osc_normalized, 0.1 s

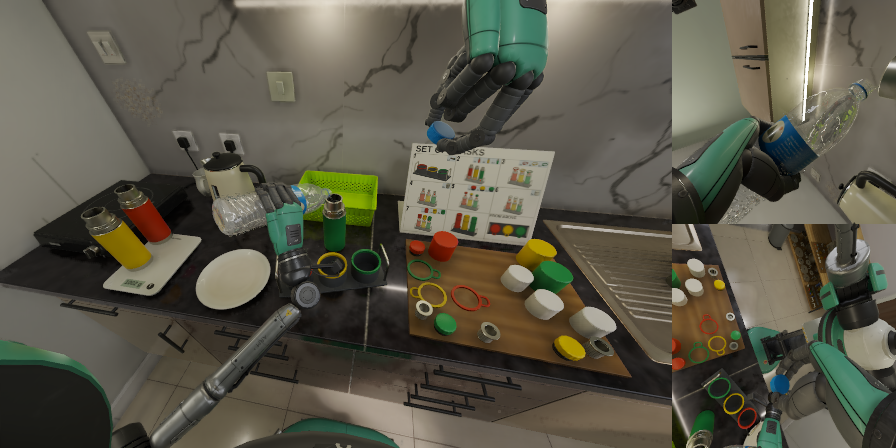R 388 -66 458, 27 33 -91, -79 -46 -40, 23, tips 15 27 124, 24 65 125, 6 66 125, -10 43 56, -22 42 51. L 481 227 254, 65 76 0, -28 24 -93, 39, tips 19 -20 123, 21 -79 125, 4 -70 128, -13 -73 121, -28 -78 109. Base. Head 10 40. Camera 99 14 552, 73 13 -67, 17 -99 -1

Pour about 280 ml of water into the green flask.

[0.000, 0.000, 0.000, 0.000, 0.000, 0.000, 0.83, 0.000, 0.000, 0.000, 0.000, 0.000, 0.000, -0.001, -0.003, -0.006, 0.000, 0.000, 0.000, 0.000, 0.000, 0.000, 0.001, -0.003, 0.009, 0.006, 0.009, 0.000, 0.48, 0.000, 0.000, 0.000, 0.000, 0.000, 0.000, 0.000, 0.000, 0.000, 0.000, 0.000, 0.000, 0.000, 0.000, 0.000, 0.000, 0.000, 0.000, 0.000, 0.000]
